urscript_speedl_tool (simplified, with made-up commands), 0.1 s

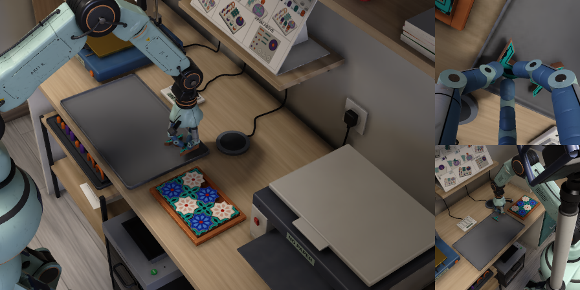R -56 1323 1421, 0 100 0, -59 0 80, 13, tips 0 -14 147, 13 8 147, -12 7 147. Base. Camera 1372, 2 68 73, 100 -3 0

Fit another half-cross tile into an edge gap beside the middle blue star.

speedl(in_tool([0.000, 0.000, 0.000, 0.00, 0.00, 0.00]), a=5)
rq_move(255)
set_thumb([0.000, 0.000, 0.000])
set_index([0.000, 0.000, 0.000])
set_middle([0.000, 0.000, 0.000])
set_base([0.000, 0.000, 0.00])
